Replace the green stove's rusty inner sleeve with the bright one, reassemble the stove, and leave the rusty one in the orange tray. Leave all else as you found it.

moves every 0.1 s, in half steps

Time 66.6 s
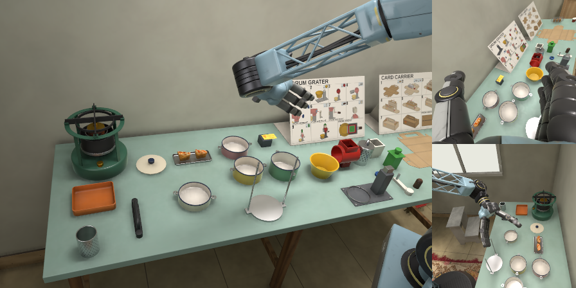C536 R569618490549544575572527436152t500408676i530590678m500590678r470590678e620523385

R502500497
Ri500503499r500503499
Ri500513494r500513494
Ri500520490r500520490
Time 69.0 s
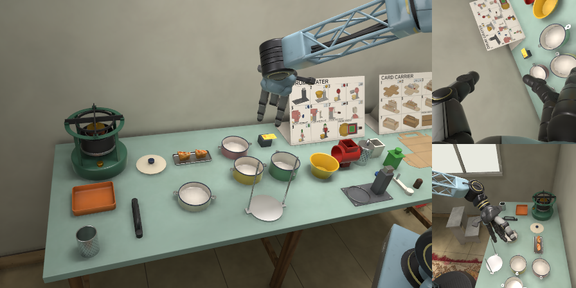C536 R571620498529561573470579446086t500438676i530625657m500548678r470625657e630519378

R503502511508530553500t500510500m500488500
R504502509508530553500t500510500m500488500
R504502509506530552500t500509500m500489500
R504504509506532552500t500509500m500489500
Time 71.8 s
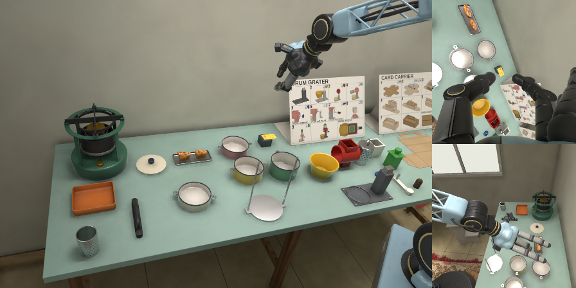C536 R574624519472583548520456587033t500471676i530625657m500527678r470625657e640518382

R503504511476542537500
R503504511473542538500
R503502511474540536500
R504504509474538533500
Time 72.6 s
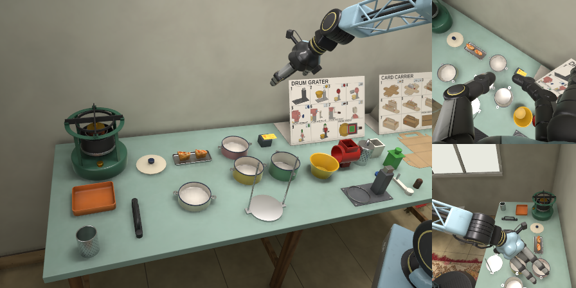C536 R575625523461583540568497573033t500471676i530625657m500527678r470625657e642520389

hold
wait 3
R501500494
hold
R500498493
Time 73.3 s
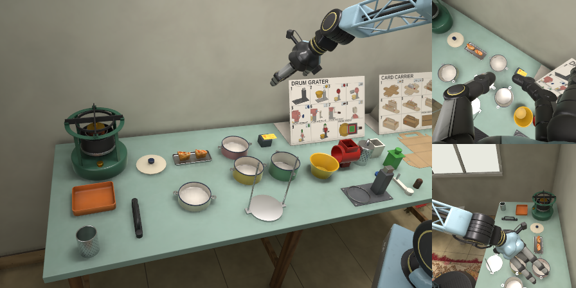C536 R575626523461583540568497574033t500471676i530625657m500527678r470625657e642520389

hold
R500500496
hold
B500500502
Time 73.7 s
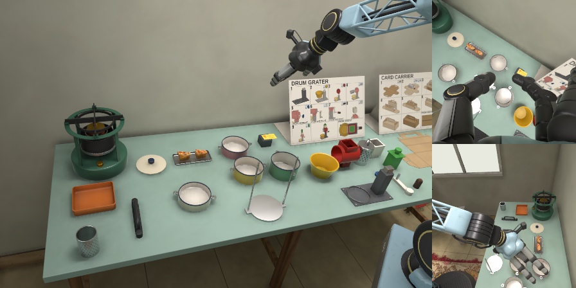C536 R575626523461583540568497574033t500471676i530625657m500527678r470625657e642520388

B500500509
B500500519
R497498494 B500500530
B500500540
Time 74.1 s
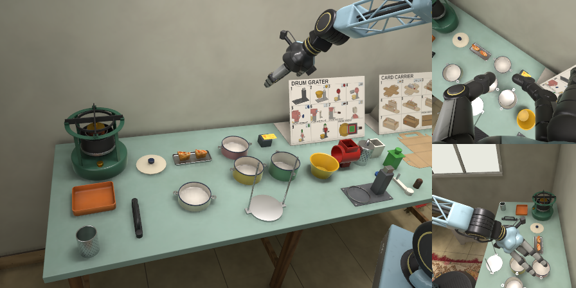C536 R566625518459583538564497577033t500471676i530625657m500527678r470625657e640520387

B500500549
R499500495 B500500557
B500500564
R499500495 B500500570
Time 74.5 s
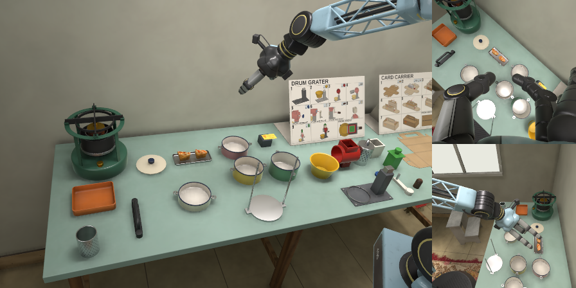C536 R540626501453583531551497586033t500471676i530625657m500527678r470625657e633520383

B500500575
B499500578
R500498496 B499500579
B499500581
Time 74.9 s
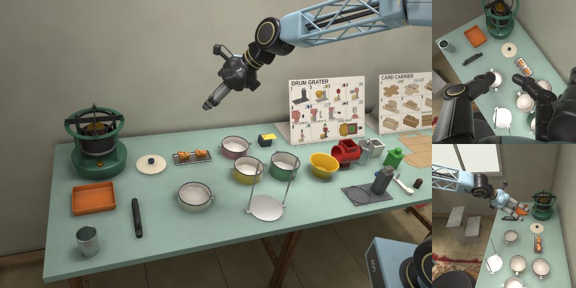C536 R511624469448583521532496595033t500471676i530625657m500527678r470625657e625520377

B499500583
B500500579
B501500574
B501500570
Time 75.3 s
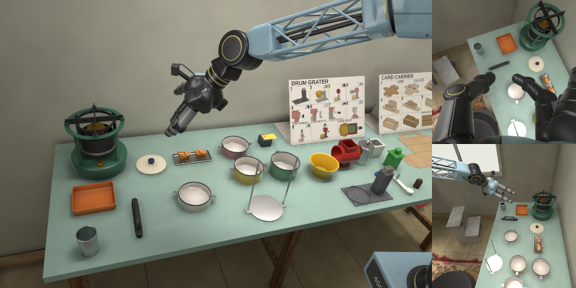C536 R486626434445583508510497599033t500471676i530625657m500527678r470625657e615523372

B501500564
B500500555
R502504508 B500500546
B500500537
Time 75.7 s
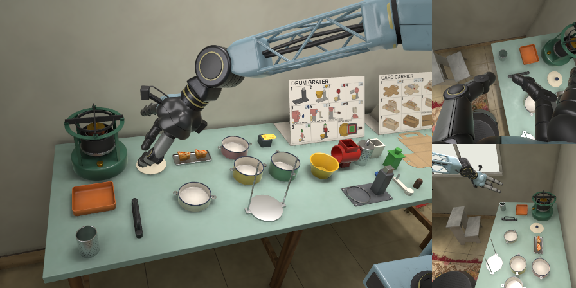C536 R474625403444583499494497600033t500471676i530625657m500527678r470625657e611523363

B500500528
R500504504 B500500517
R502502504 B501500507
B506500496
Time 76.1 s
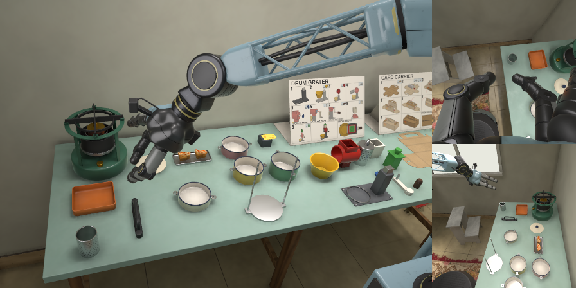C536 R471625392444583496488496599033t500471676i530625657m500527678r470625657e610522360

R501502503 B515500486
B525499476
R497504501 B535499468
B544498461
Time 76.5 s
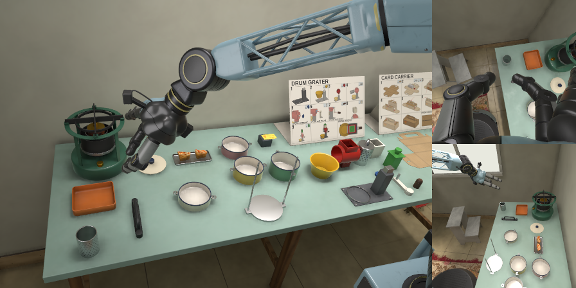C536 R466625402444583500494497600033t500471676i530625657m500527678r470625657e603522361

R499502502 B553498454
B560497447
R499504502 B565497442
B569496438
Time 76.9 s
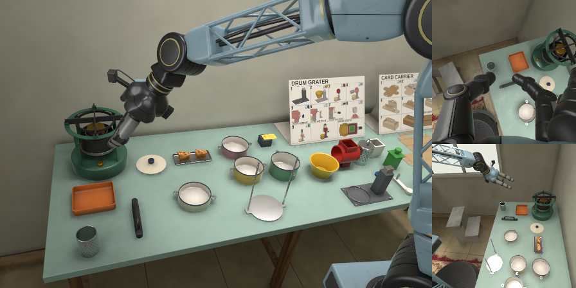C536 R453625424444583508508497600033t500471676i530625657m500527678r470625657e583522364

B572496436
R501502503 B574495435
B573496436
B571496439
